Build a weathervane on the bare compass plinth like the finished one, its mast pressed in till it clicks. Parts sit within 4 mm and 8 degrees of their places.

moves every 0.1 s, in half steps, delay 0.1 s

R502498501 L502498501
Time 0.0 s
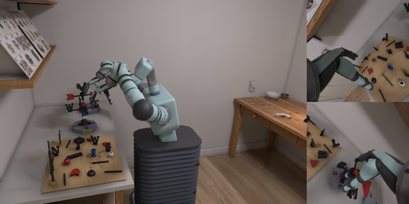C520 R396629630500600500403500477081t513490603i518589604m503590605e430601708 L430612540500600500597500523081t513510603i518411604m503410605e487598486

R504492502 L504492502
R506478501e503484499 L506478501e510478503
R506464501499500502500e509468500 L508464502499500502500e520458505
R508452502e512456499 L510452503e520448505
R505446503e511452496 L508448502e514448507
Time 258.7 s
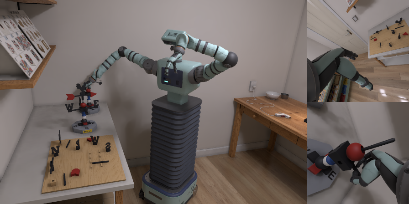C520 R352665739478596519421494439011t514521591i515551591m505537557e431577766 L522577583500600500560500580081t513510603i518411604m503410605e607557590

Rt500502499m500500504
R504492500m500500503
R508476497m500500502
R513456493t500501500
R518430487m500500501
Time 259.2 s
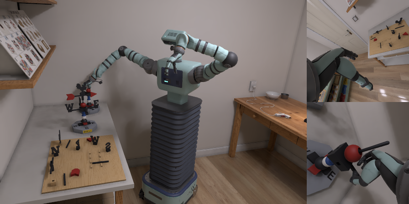C520 R353660738478596519421494439011t514523590i515555592m505536562e433574767 L522577583500600500560500580081t513510603i518411604m503410605e607557590

R521410481499500502500
R523400476498502504500
R528398467497502505500
R532404455497500505500
R534416441496500504500
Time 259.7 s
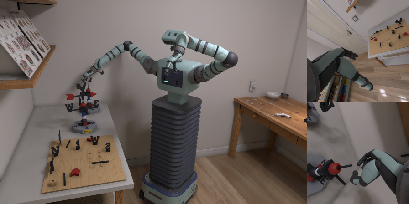C520 R358637731475595518421491440010t514523591i515555592m505536562e442565771 L522577583500600500560500580081t513510603i518411604m503410605e607557590

R538434425496502504500
R542450413496502504500
R543472405495502502500
R542490403493504501500
R545500402493504501500
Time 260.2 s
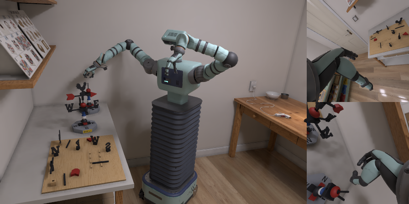C520 R368624708472595515420486442010t514523591i515555592m505536562e444562771 L522577583500600500560500580081t513510603i518411604m503410605e607557590

R547506403493504501500
R549508404493504501500
R552508405492504498500
R556502407490504497500
R559496411491504495500e452548444
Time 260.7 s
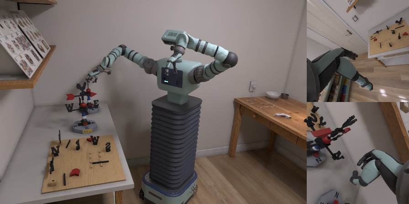C520 R382627679473596509417482447010t514523591i515555592m505536562e428576760 L522577583500600500560500580081t513510603i518411604m503410605e607557590

R560490412489504495500e456538431
R561490410490506493500e458538423
R558496408488506492500
R551504407489504490500
R543512405488504489500
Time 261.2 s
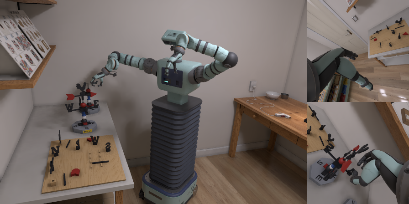C520 R396626655480598501413483453010t514523591i515555592m505536562e419585743 L522577583500600500560500580081t513510603i518411604m503410605e607557590

R536522406486504488500
R529532407486504488500
R523540406486504488500
R517546412487504487500
R513548421487504487500
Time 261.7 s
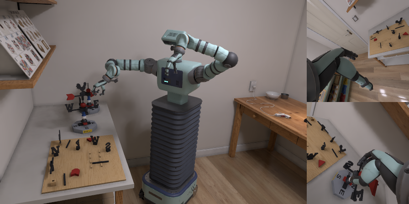C520 R405636626493599490409489459010t514523591i515555592m505536562e415598714 L522577583500600500560500580081t513510603i518411604m503410605e607557590

R509540442489504490500
R505528464492502494500
R501514485
hold
hold
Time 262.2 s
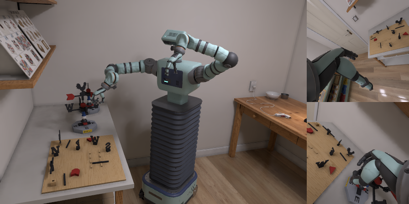C520 R406643616498599484408492461010t514523591i515555592m505536562e417604707 L522577583500600500560500580081t513510603i518411604m503410605e607557590

hold
hold
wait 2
R499498502
hold
hold
